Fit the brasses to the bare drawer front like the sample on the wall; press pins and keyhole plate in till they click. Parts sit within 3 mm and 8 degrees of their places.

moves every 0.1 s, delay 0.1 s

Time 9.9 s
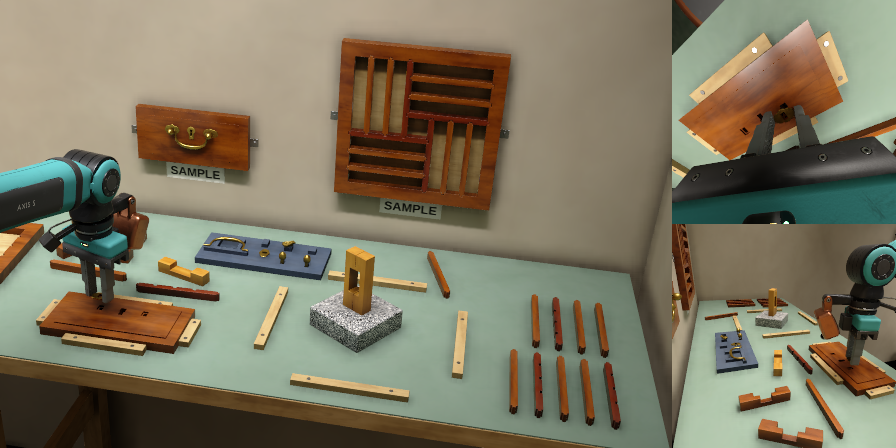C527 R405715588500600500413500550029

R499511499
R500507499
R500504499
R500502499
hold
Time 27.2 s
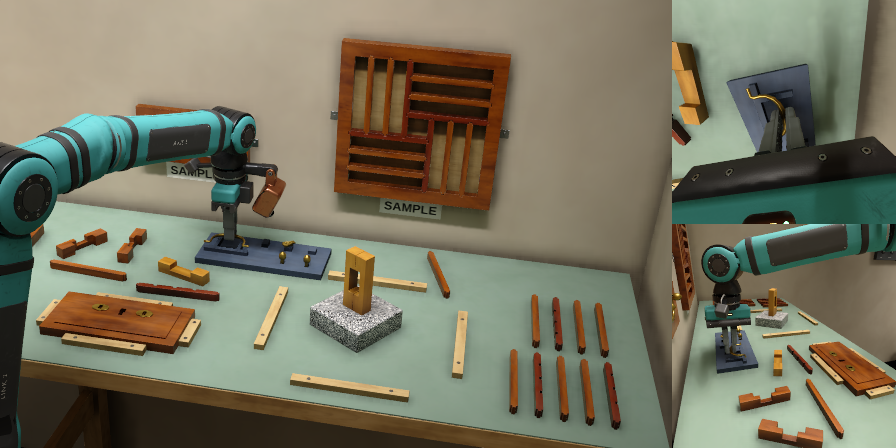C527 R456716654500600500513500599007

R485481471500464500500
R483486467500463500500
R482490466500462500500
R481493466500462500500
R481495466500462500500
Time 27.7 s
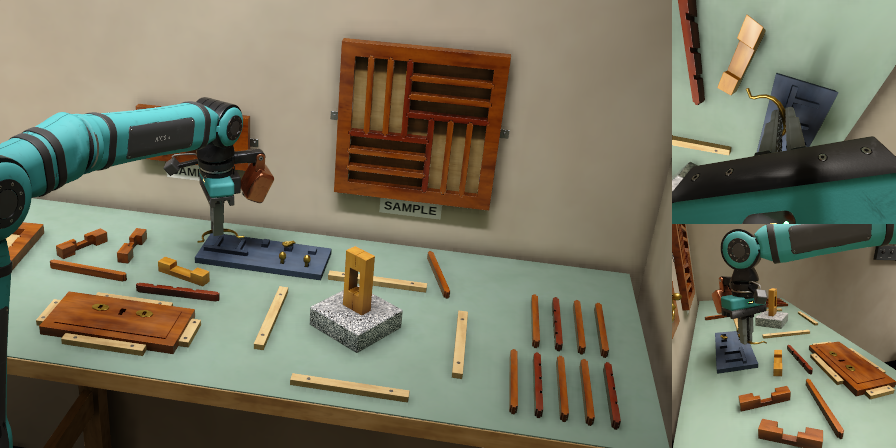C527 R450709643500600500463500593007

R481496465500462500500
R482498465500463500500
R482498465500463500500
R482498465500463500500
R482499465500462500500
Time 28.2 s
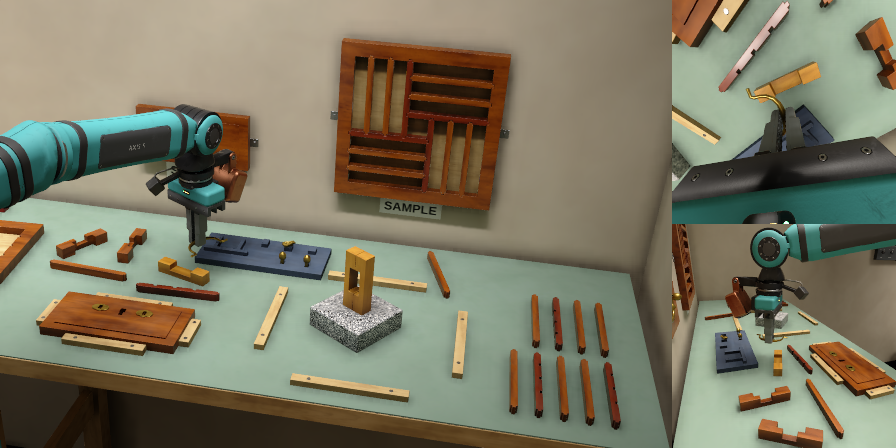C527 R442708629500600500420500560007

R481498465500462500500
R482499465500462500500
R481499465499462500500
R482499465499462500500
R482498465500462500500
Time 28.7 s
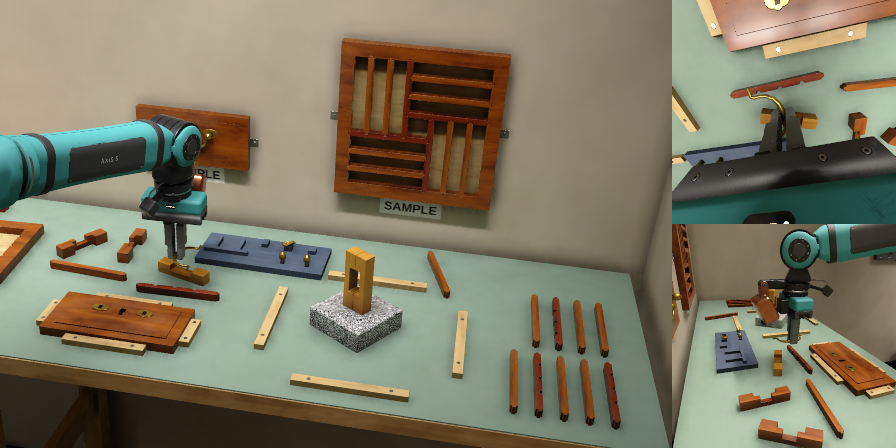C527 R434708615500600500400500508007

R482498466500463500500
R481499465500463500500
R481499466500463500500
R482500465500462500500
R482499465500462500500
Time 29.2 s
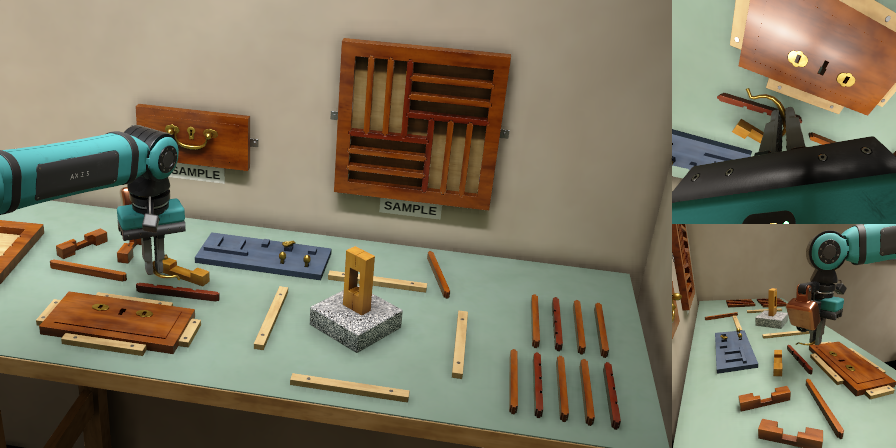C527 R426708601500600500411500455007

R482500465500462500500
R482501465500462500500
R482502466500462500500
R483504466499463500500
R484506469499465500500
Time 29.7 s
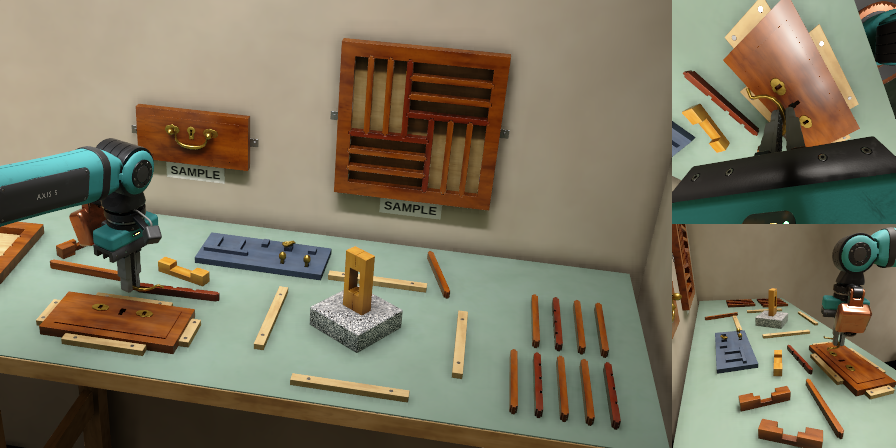C527 R418709587500600501449501414007

R488510477499474500500
R493512487500483500500
R498509495
R500505498
hold
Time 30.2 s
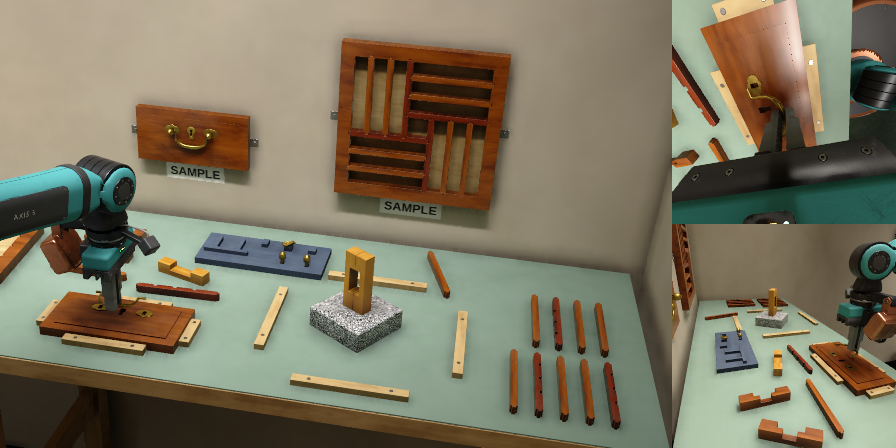C527 R413713578500600500482500402007

hold
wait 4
R501500500
hold
R501500500500499500500
hold
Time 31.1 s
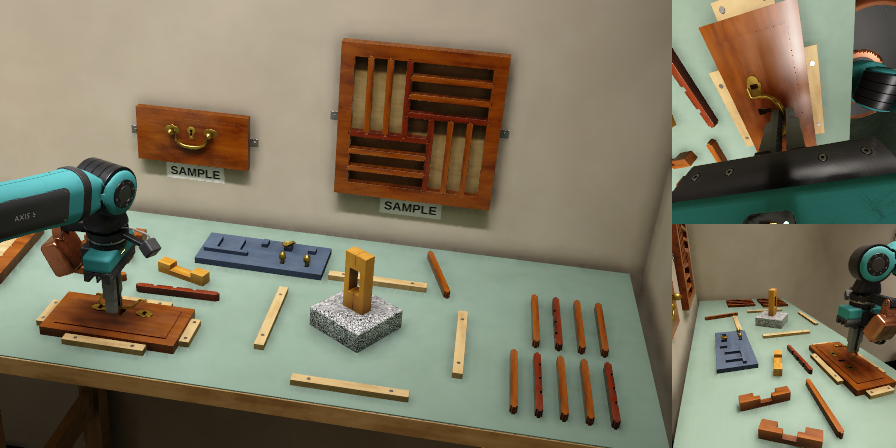C527 R413714578500600500482500402007

hold
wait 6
R500503499500501500500
R500508499
R500512499
R500513500500501500500
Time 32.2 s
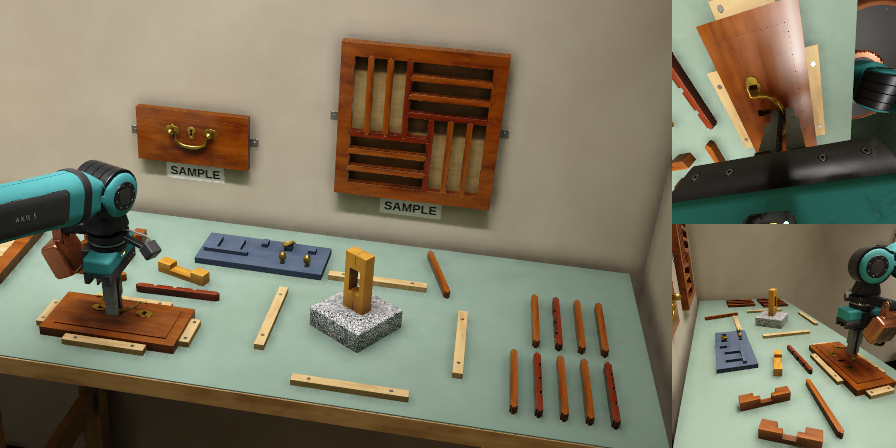C527 R413715578500600500482500402007

R500512500
R500510499
hold
R500501499501500500500
hold
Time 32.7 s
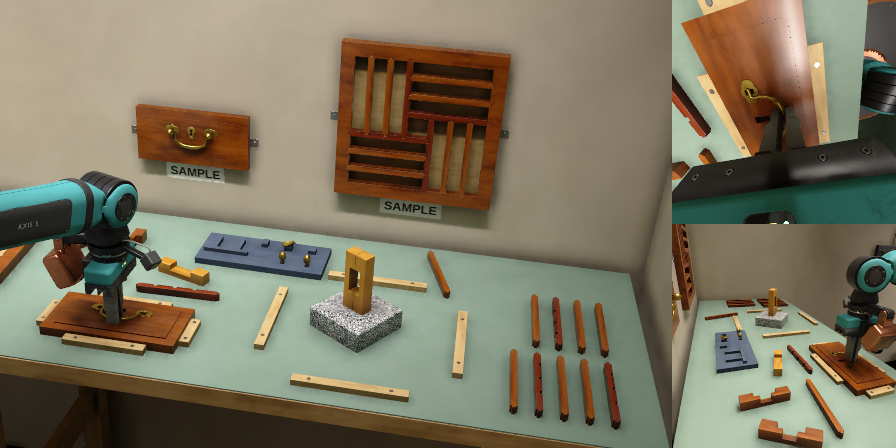C527 R413720578500600500481500402007

hold
R500499499500500500510
R501499499500500500507
hold
hold
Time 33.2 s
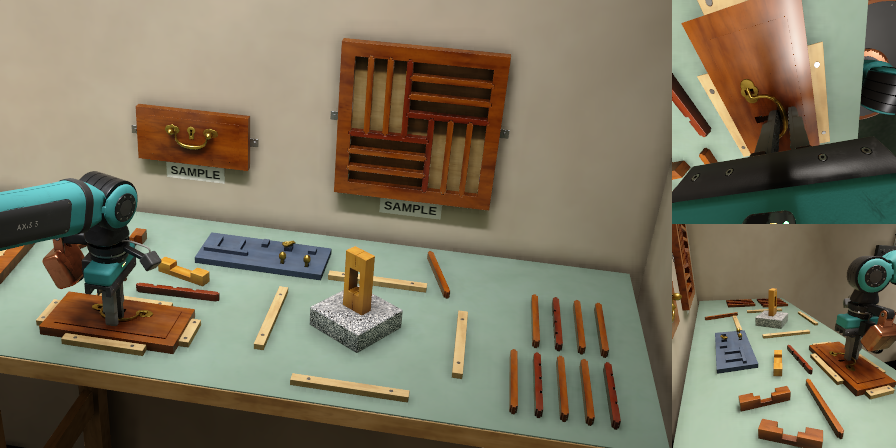C527 R413720578500600500481500402014

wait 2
R500493499
R501486501
R509476508
R520470517500500500503
R532473528
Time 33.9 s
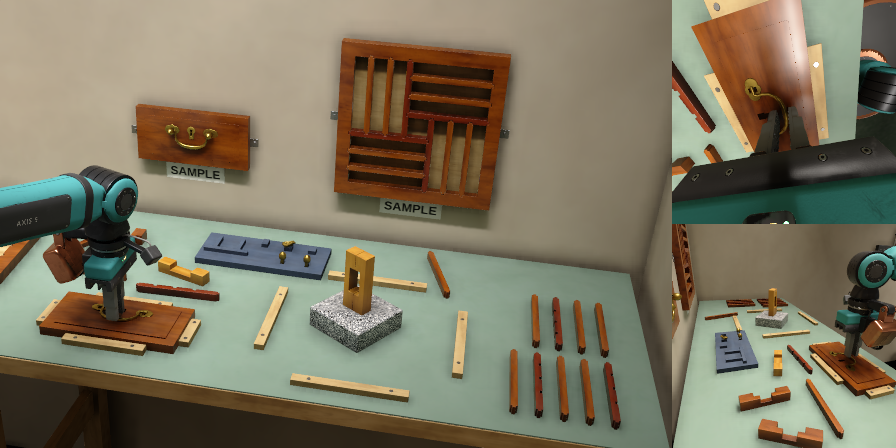C527 R414716579500600500481501402014

R541479536
R546488541
R549494543
R549497543
R549498543500500500503
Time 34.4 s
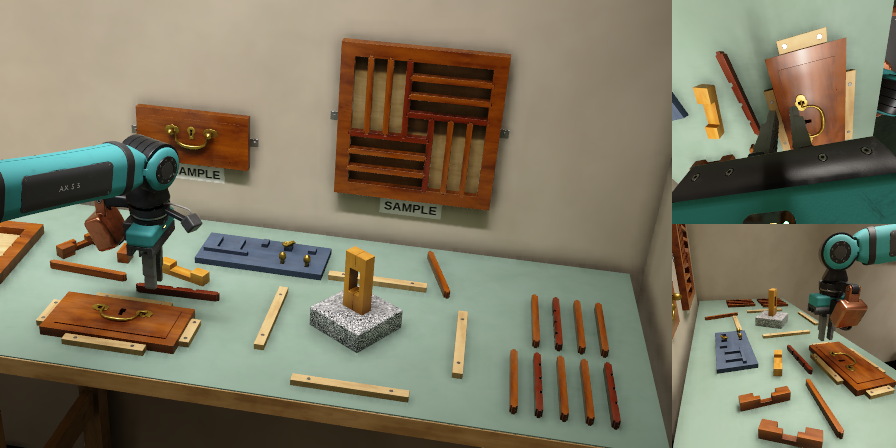C527 R431708593500600500481500402017

R549499544
R550499544
R549499544
R549499543
R548499543
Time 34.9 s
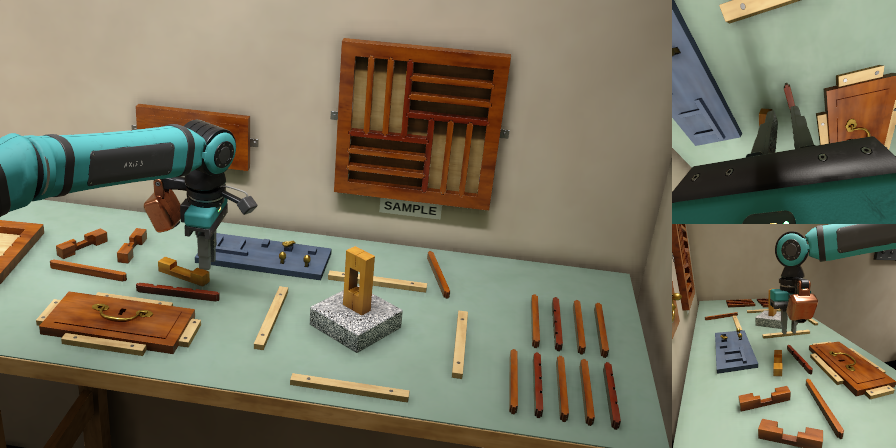C527 R452708612499600500481500402020

R548499543501500499503
R546500542
R544501539
R541503536
R537505532
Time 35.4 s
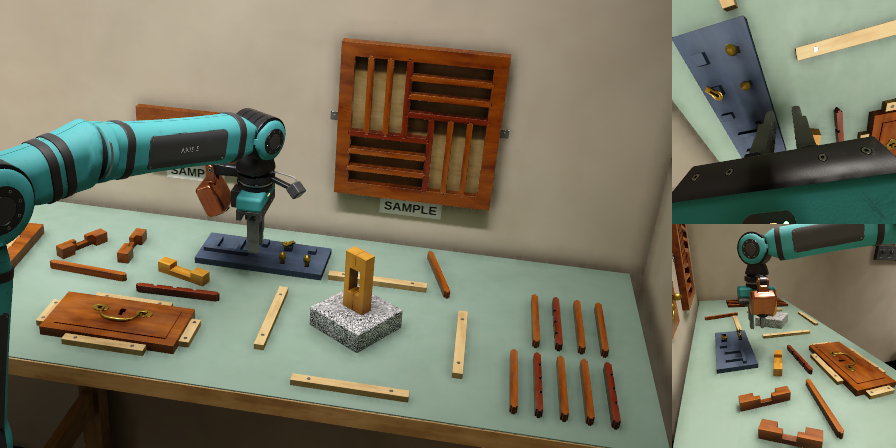C527 R473708629500600500481500402023

R526509523
R514511513
R505509504
hold
hold
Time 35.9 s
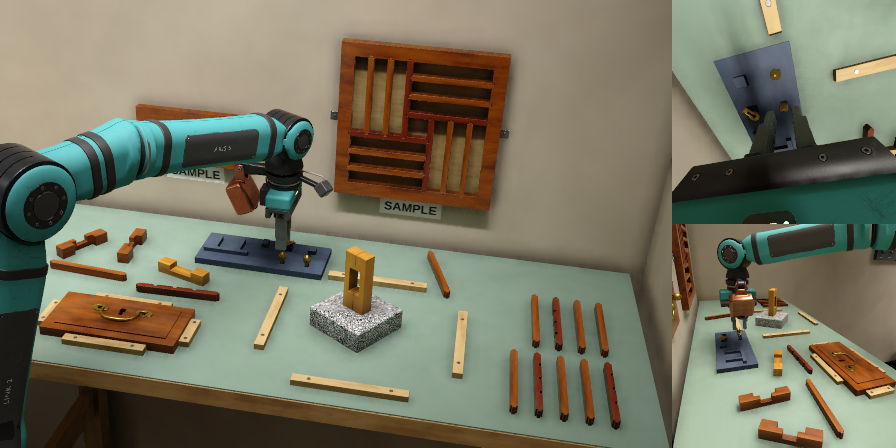C527 R484712638500600500481500402023

hold
hold
hold
R499498499
R498497499
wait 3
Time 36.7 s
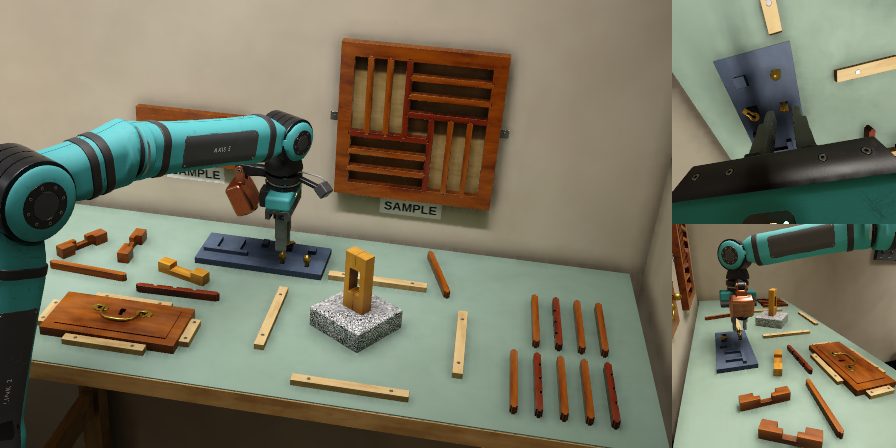C527 R484712638500600500481500402023

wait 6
R499503499
R499507499
R499511499499500500500
R500513499
R500512499
R500510499
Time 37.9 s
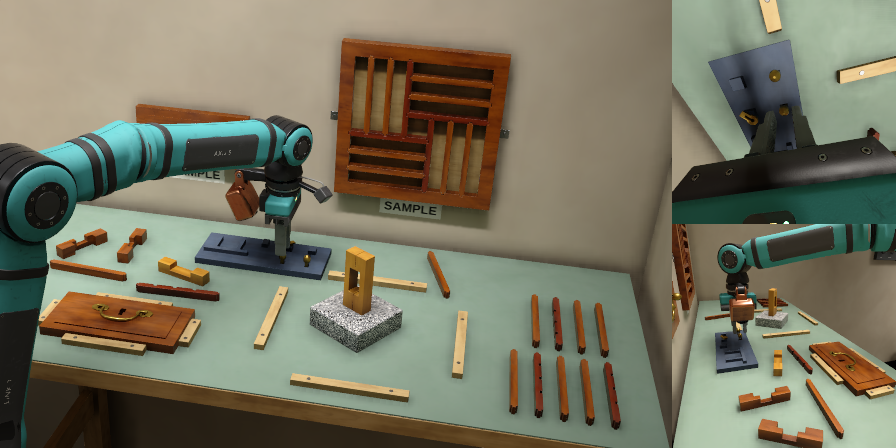C527 R484716638500600500481500402023

hold
hold
R499499499
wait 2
R499498499500500500477
hold
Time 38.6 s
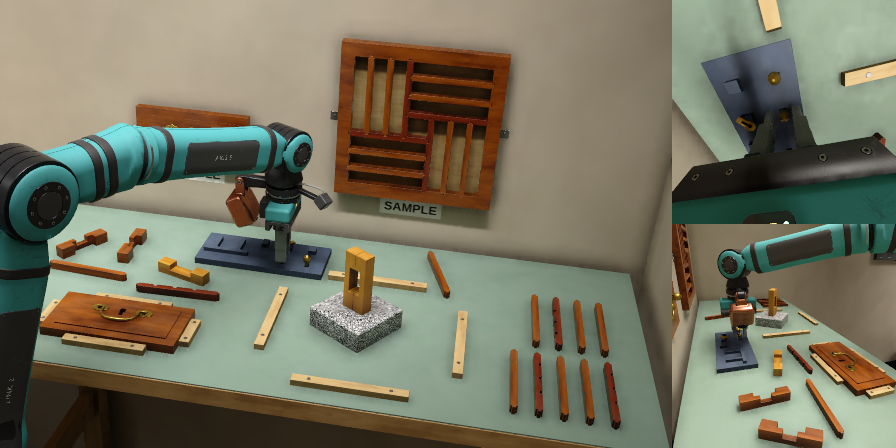C527 R484719638500600499481500402023

hold
hold
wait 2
R499492499
R498484498
R491472493
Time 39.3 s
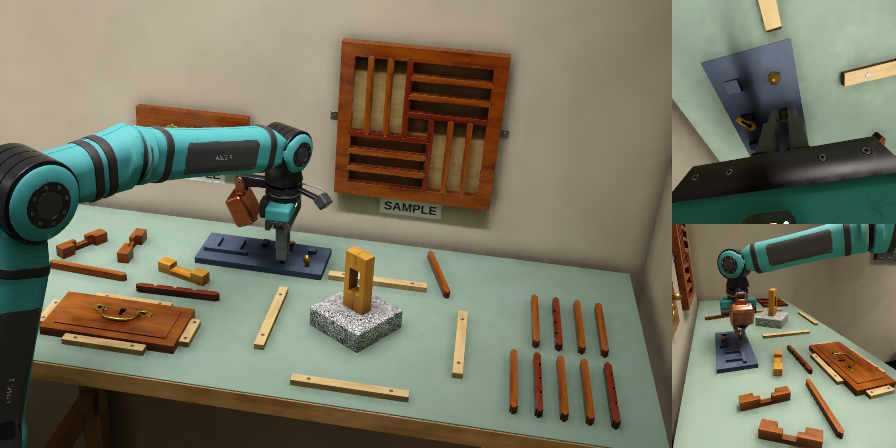C527 R484718638500600499481499402012

R482464487
R467465477
R456472470
R448483464
R445490462
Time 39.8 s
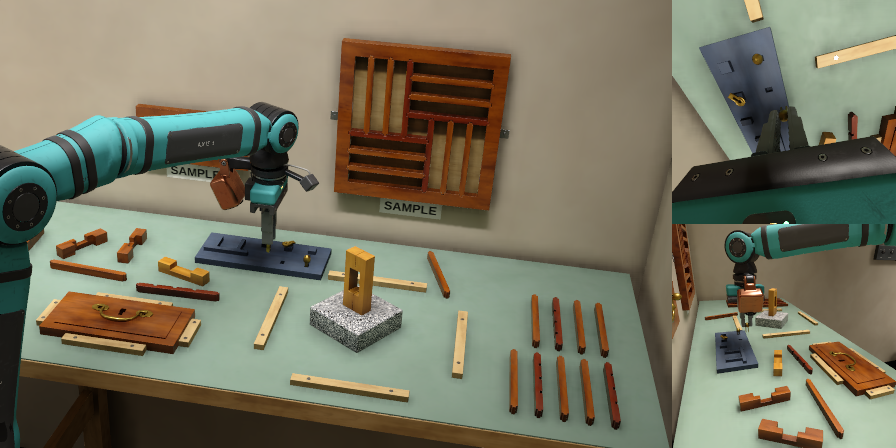C527 R475706633500600500481500402012

R443495461500499500500
R443498461
R442499460
R442499460
R442499460
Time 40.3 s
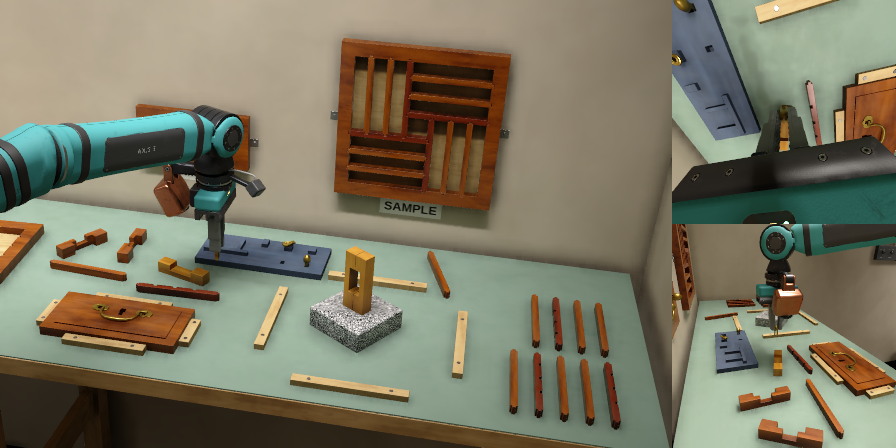C527 R451704618501600500482500402012

R443498461
R443499461
R444499461501500501500
R445500462
R447501464
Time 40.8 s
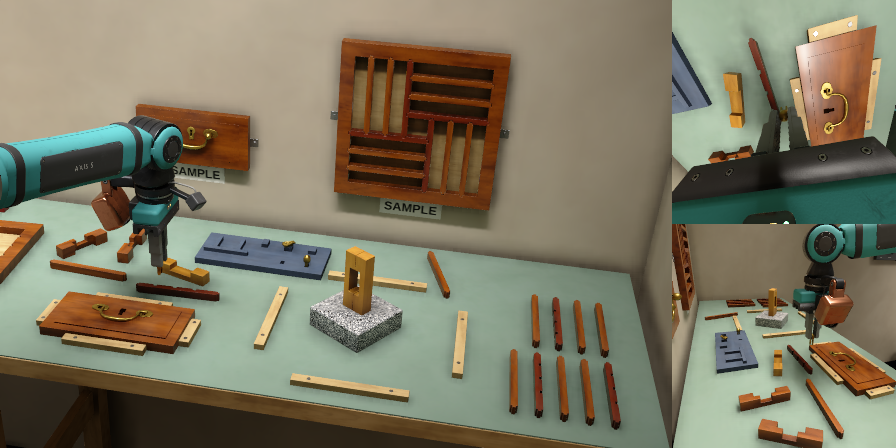C527 R427705602501600500482500402012

R451504467500499501500
R456508470
R469512478
R482514487
R494510495
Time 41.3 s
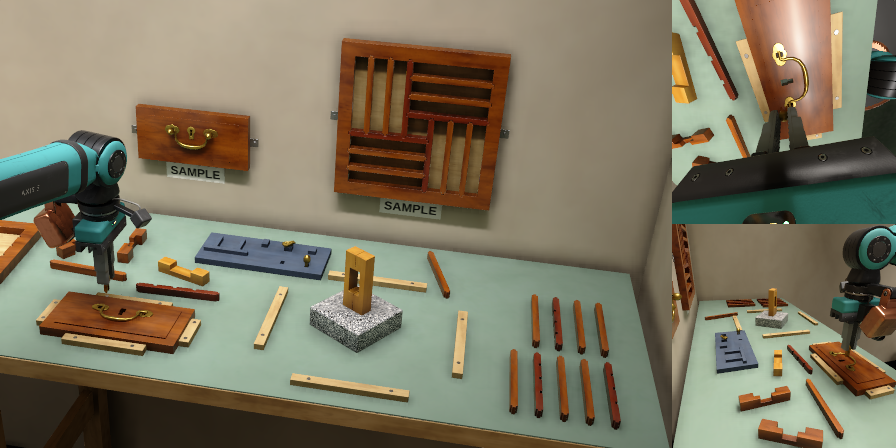C527 R406707589501600500483500401012

hold
R500500499
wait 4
R501500500
hold
hold
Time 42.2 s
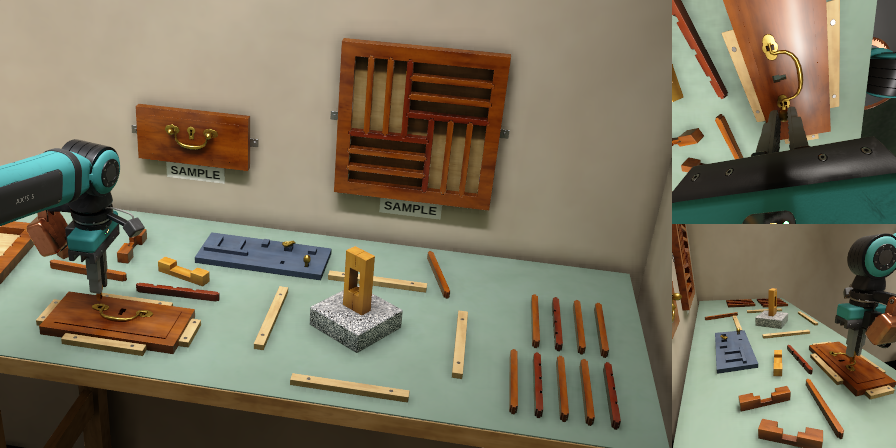C527 R405710588500600500483500401012

hold
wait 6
R500502499500502500500
R499506499500503499500
R499508499
R499508499
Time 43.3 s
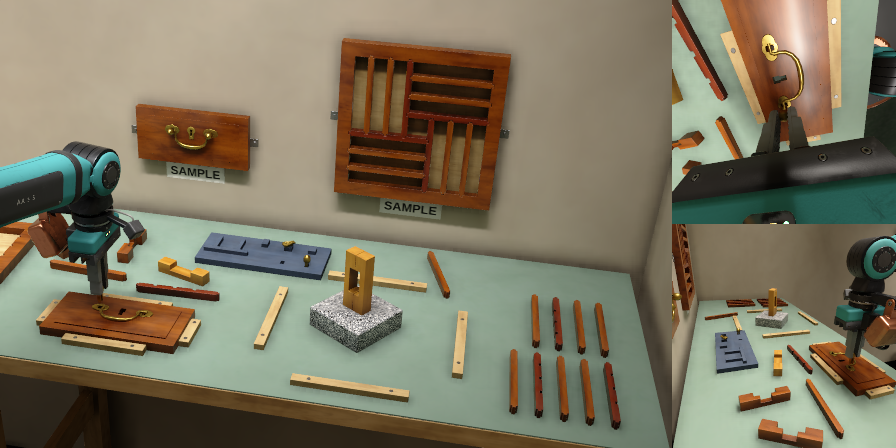C527 R405711589500600500481500402012

R500507499
R500507499
R500508499
R500507499
R500505499
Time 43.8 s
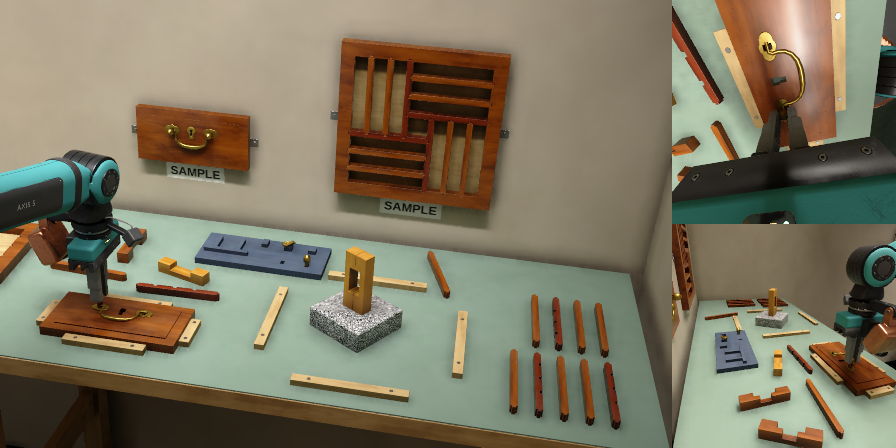C527 R405715589501600500481500402012

hold
hold
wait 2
R500503499
R500505499
R500508499
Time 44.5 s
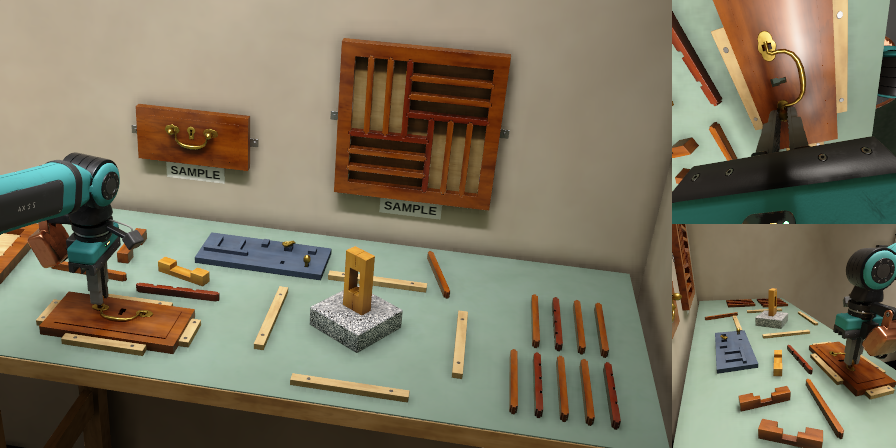C527 R405716589501600500481500402012

R500510499
R500511499
R501511499
R501510499
hold
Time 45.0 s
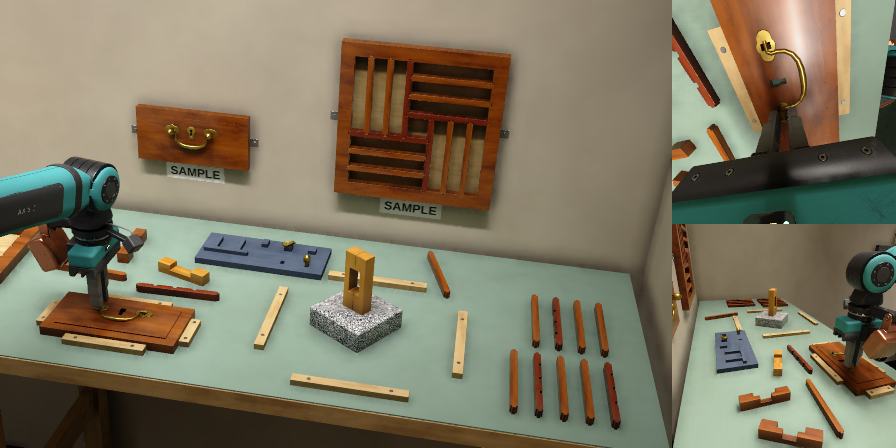C527 R405718589501600501481501402012

hold
R500506499
R500503499
R500501499
R500500499500500501510
R500500499500500501508
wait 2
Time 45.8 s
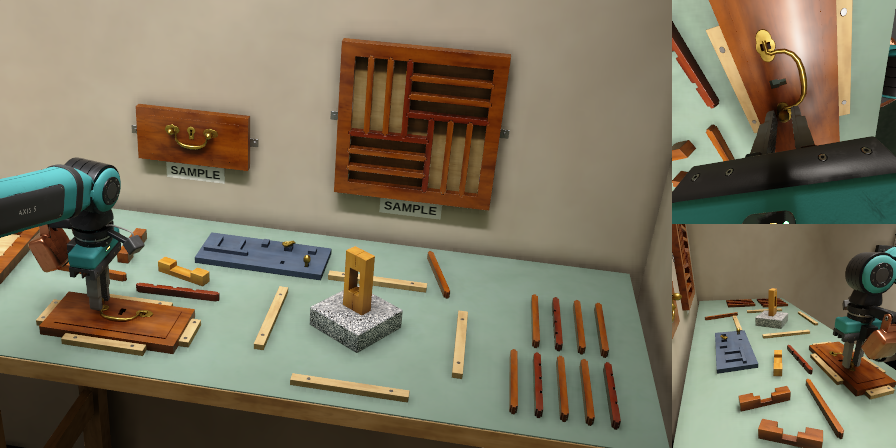C527 R405718589500600500481500402020

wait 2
R500492499
R502486500
R512477505
R525474512
R540477521
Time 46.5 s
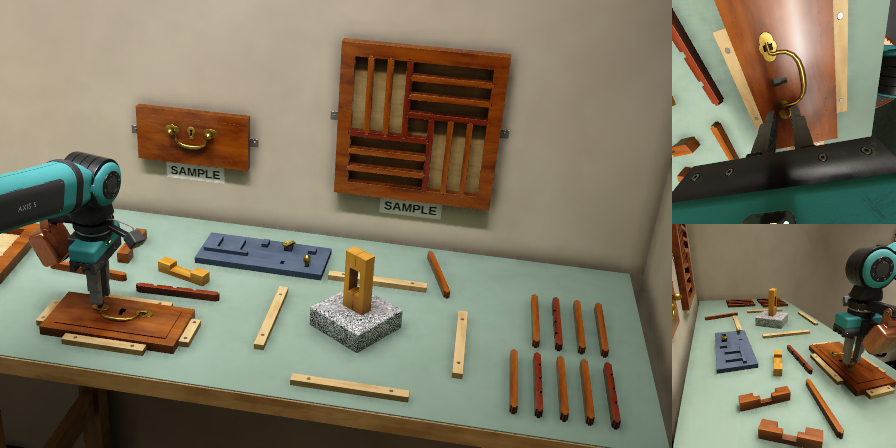C527 R405714589500600501481501402020

R549484527
R555492530
R557496530
R558498530
R558498530500500499500
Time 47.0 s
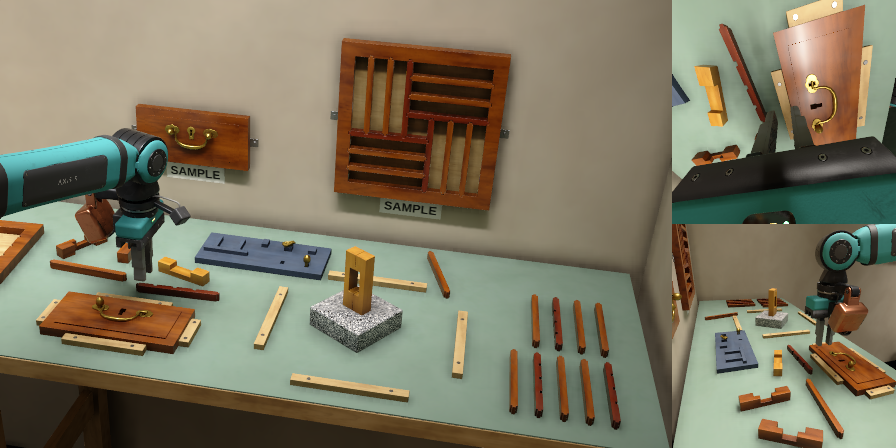C527 R425708599499600500481500402020

R557498531
R557499531500500499503
R557499531
R557499531
R557499531
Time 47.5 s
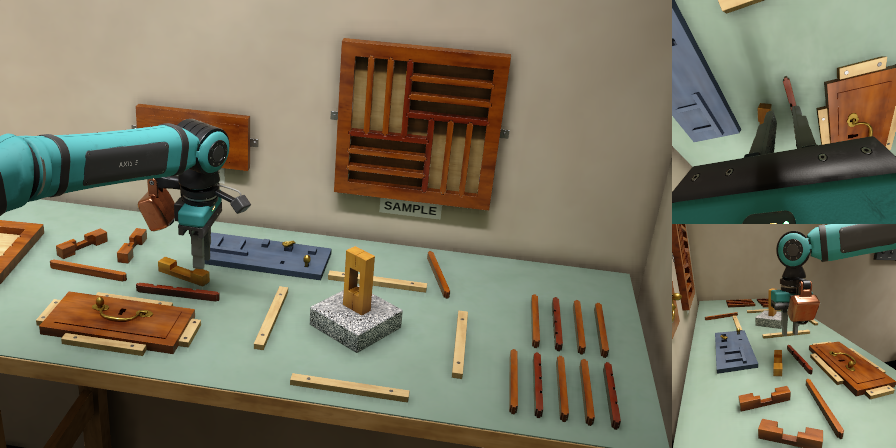C527 R450708612500600500481500402023

R557499531
R556499531
R556499530
R554500529
R552501528
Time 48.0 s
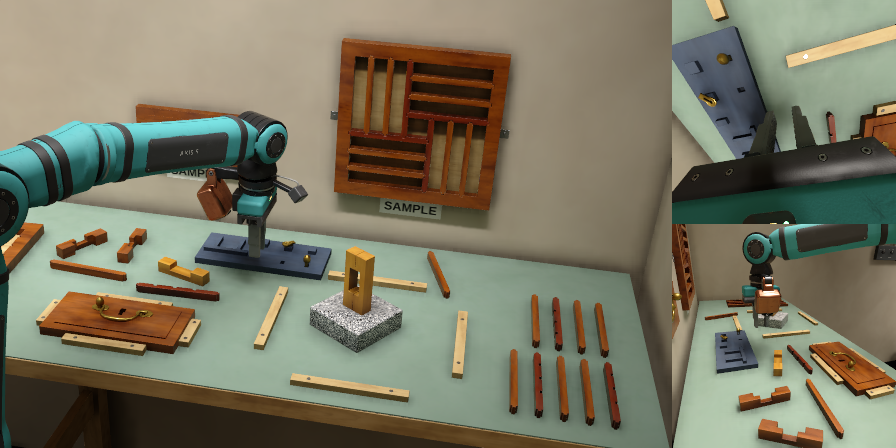C527 R474708625500600500481500402023

R548503526
R542505523500499499500
R530509516
R517511509
R506508503
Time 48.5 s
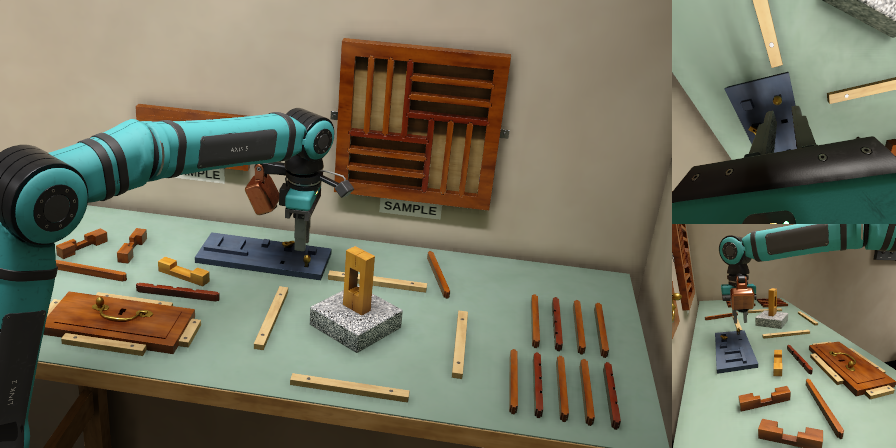C527 R495710635500600500481500402023

hold
hold
R499499499
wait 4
R498498499
hold
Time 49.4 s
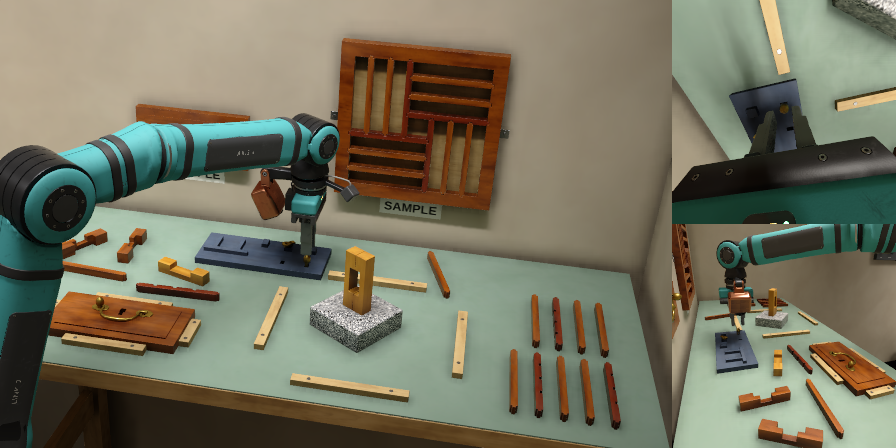C527 R496713636500600500481500402023

hold
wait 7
R500502499
R500506499
R500511499
R499513499
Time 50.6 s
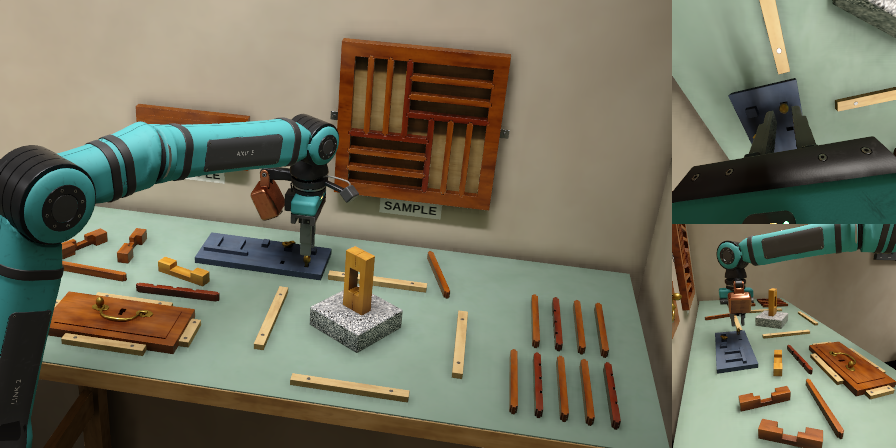C527 R496713636500600500481500402023

R499512499
R499510498
hold
hold
hold
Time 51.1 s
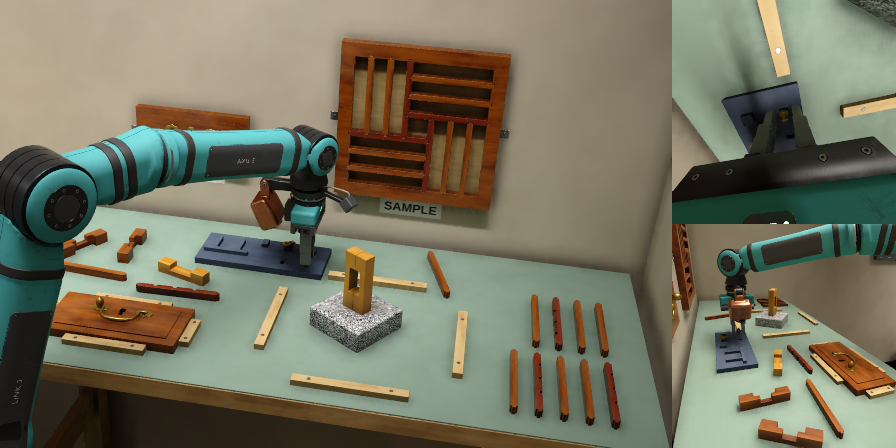C527 R496719636500600500481500402023

hold
R499499500501500500477
hold
hold
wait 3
R500492499
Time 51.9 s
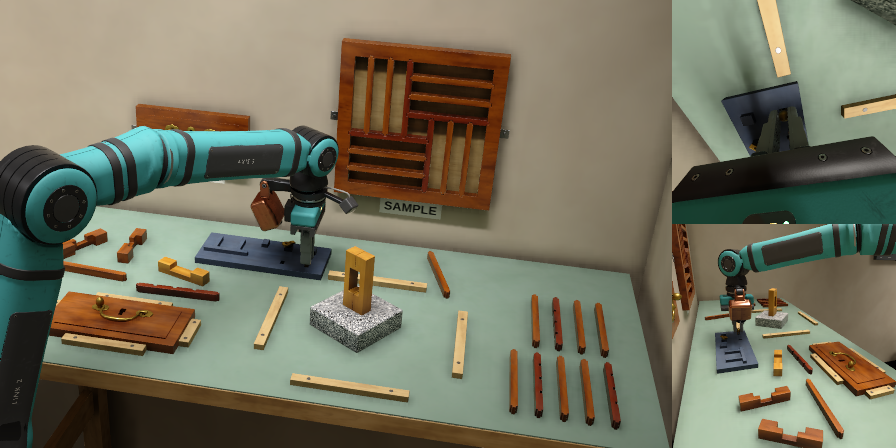C527 R496719636500600501481501402012

R498485498
R493473494
R485465487500500500500
R472465478499500500500
R461471469
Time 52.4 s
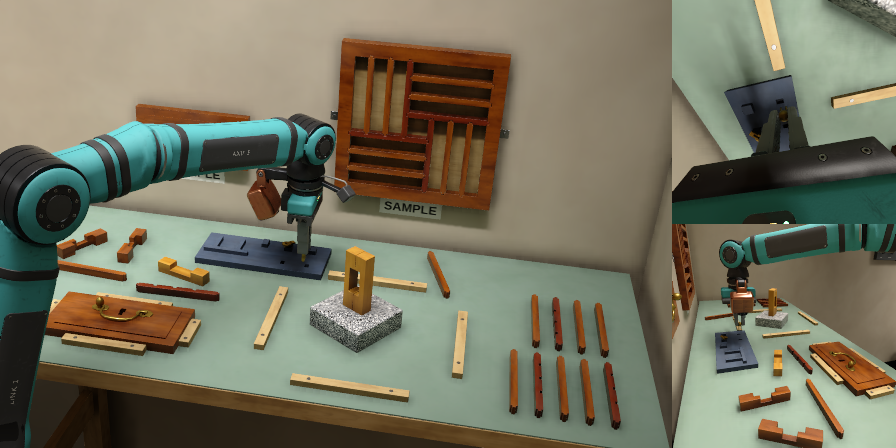C527 R493711634500600501482501402012

R453482463
R450489461
R448494460
R447497460499500501500
R447498459
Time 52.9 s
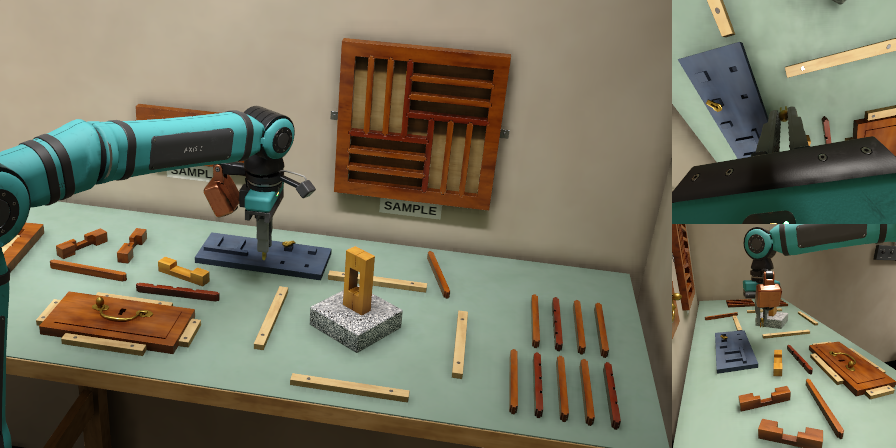C527 R473704620501600500482500402012

R447499459
R448499459499500500500
R447499459
R448499459
R449499459499499500500
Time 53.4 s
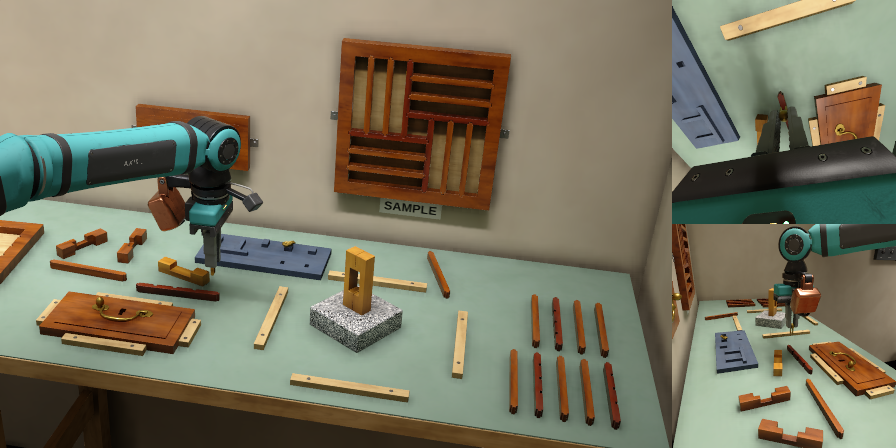C527 R451705604501600499482499402012

R450500461
R452502463
R456505466
R461508469499500501500
R473512478
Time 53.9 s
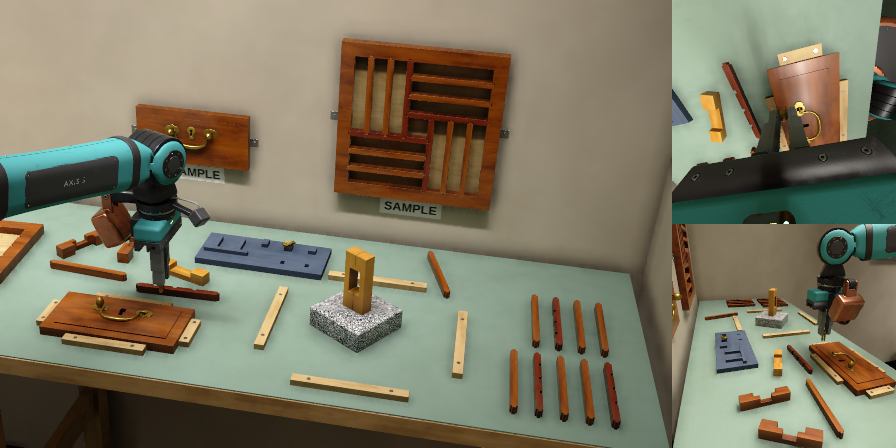C527 R430706589501600498482498402012

R484513488
R495510495
hold
R500501499
hold
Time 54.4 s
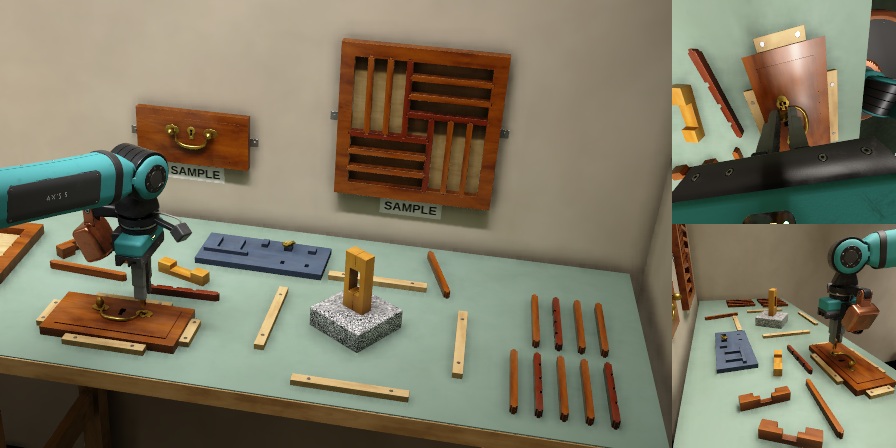C527 R425710585500600497482497402012

hold
hold
hold
R501499499
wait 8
R500503500
R500506500501501499500
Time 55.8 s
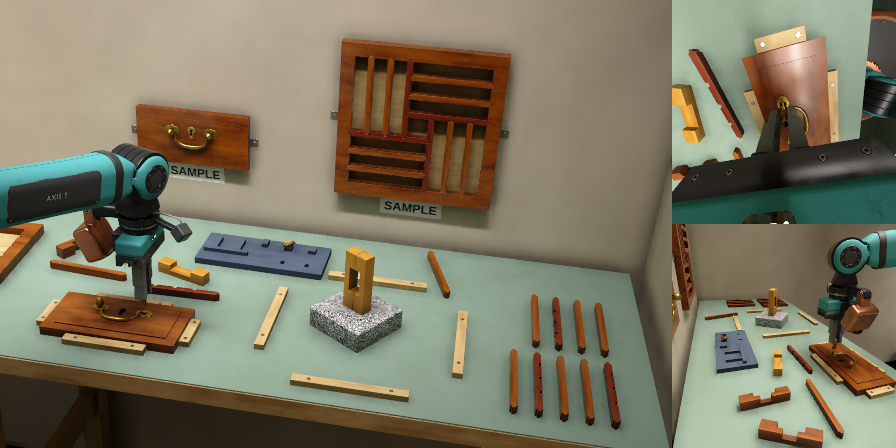C527 R425710585500600497482497402012

R500509500
R500508499
R500508498
R500507499
R500507499
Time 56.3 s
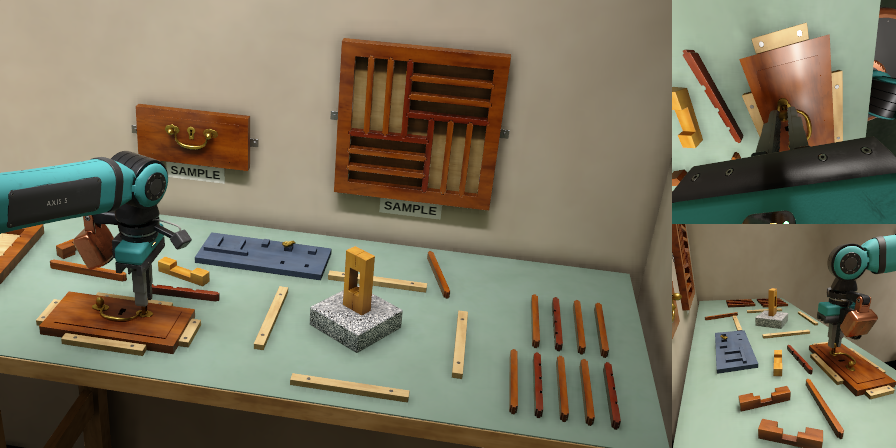C527 R425714585501600498482498402012

R500507499
R500505499
hold
hold
hold
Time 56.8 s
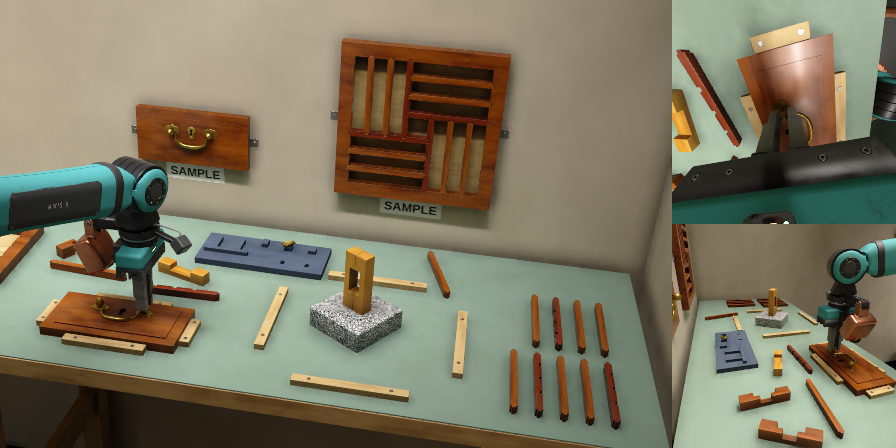C527 R425716585501600498482498402012

hold
R500503499
R500506499
R500508499
R500510499
R500512499
R500514499
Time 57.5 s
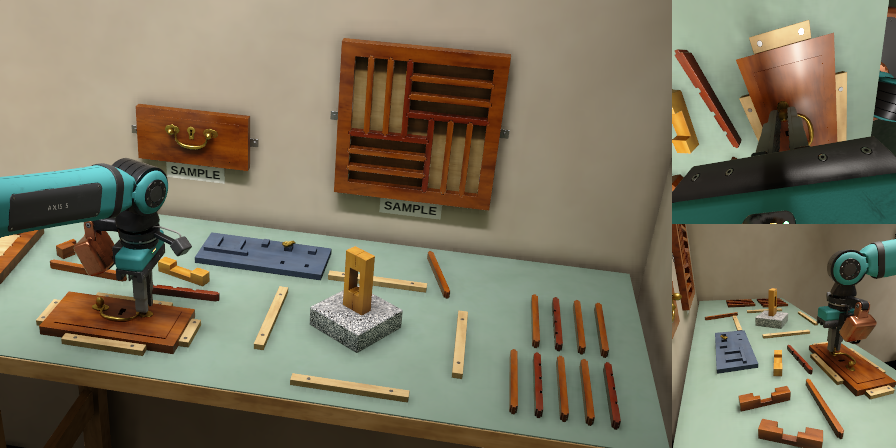C527 R425717585501600498482498402012

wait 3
R500506499
R500503499
R500501499
R500500499499500500510
R500500499499500500508
hold
hold
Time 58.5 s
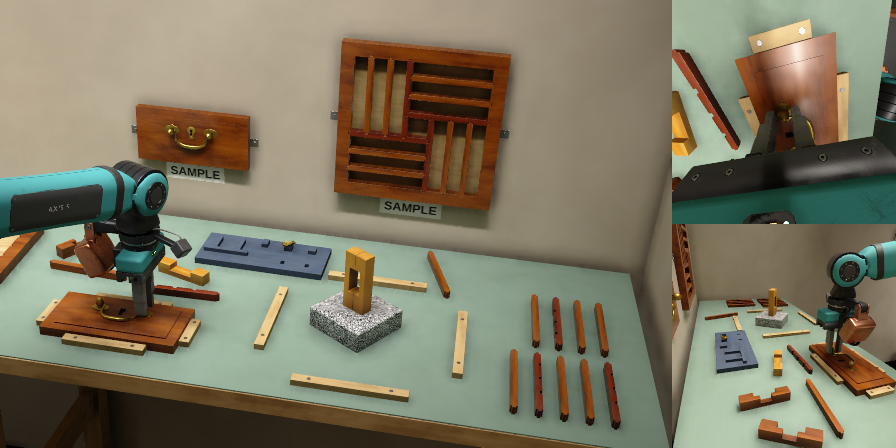C527 R425718585501600497482498402020

hold
hold
R499493499
R500486500
R506478506501498500500
R513475514501496500500
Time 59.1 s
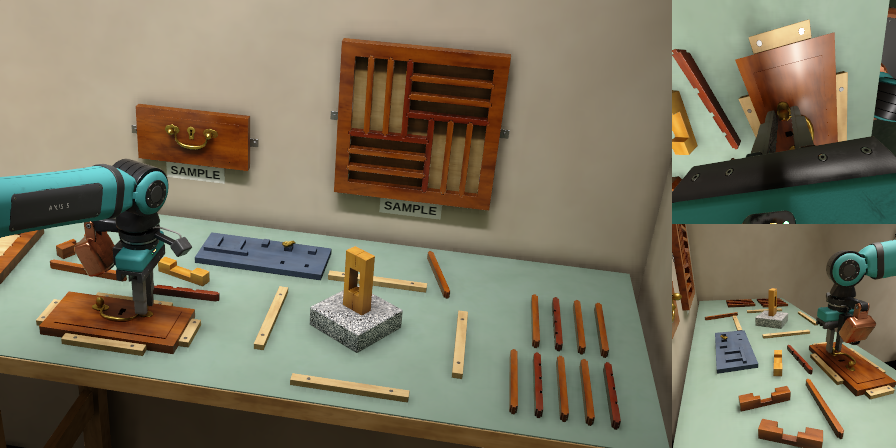C527 R425716585501600497482497402020

R524477527501494500500
R533482537500492500500
R540488545500491500500
R542493548500491500500
R543496549501491500500
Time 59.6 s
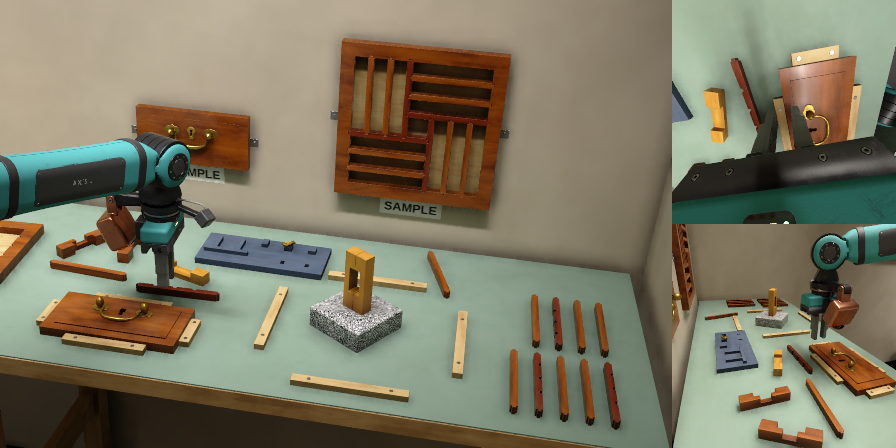C527 R435708596501600498490498401020

R542498548501491500500
R543499549501491500500
R543499549501491500503
R543499549501491500500
R542499549501491500500
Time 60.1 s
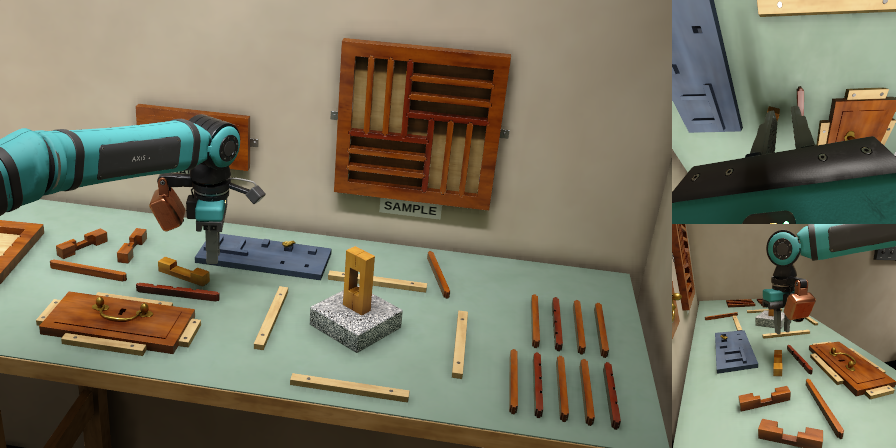C527 R454707617501600499503499400023

R541499548501491500500
R541499548501491500500
R540500546501492500500
R538501544501492500500
R535503541501493500500
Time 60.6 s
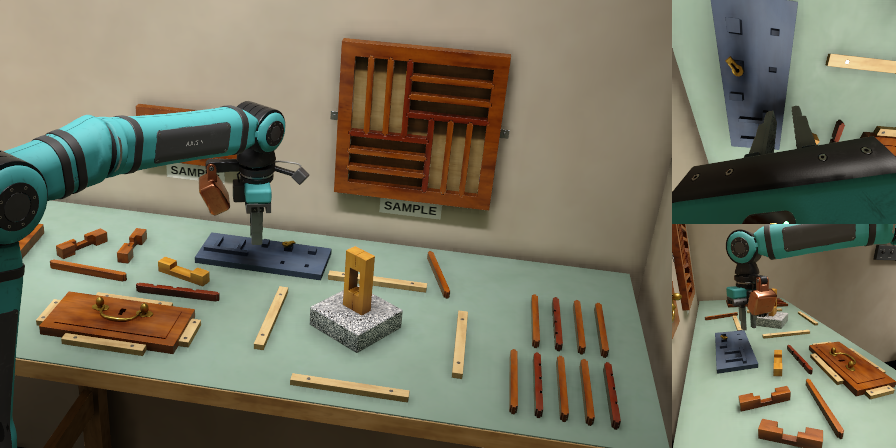C527 R473707637500600499516499401023

R531505536501493499500
R522509525501495499500
R512511513
R504508504
hold
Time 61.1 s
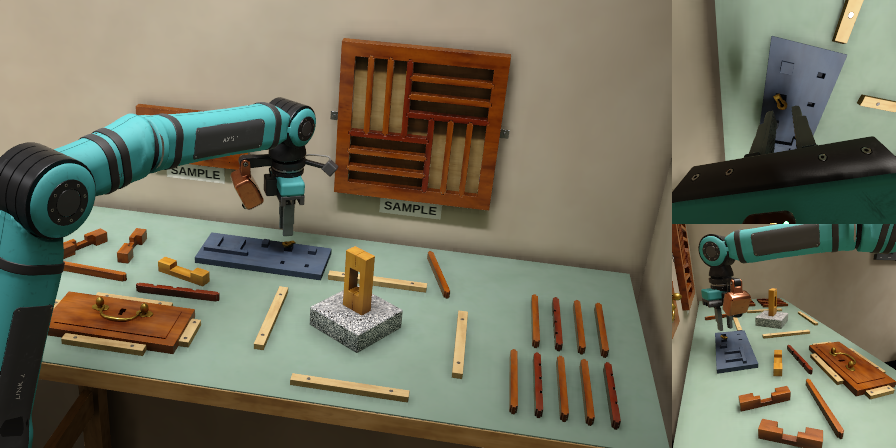C527 R485711650500600500525500403023

R499500499500500500500
hold
hold
hold
hold
hold
R499498499
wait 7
R499502499
R499507499
